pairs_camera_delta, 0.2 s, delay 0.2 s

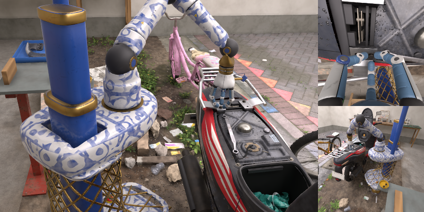R 268 -8 1364, -3 87 48, -28 46 -84, 18, tips 0 -17 145, 15 8 146, -14 9 146. Base. Camera 705, 3 -87 -49

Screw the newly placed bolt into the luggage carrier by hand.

position x=+0 y=-2 z=-1 rotation rx=+1.8 ry=-48.8 rz=-26.7 grip=+2 thumb thumb_x=+0 thumb_y=-2 thumb_z=+1 index index_x=+1 index_y=+1 index_z=+0 middle middle_x=-1 middle_y=+0 middle_z=+0 | base forward=+0 left=+0 turn_left=+0.0
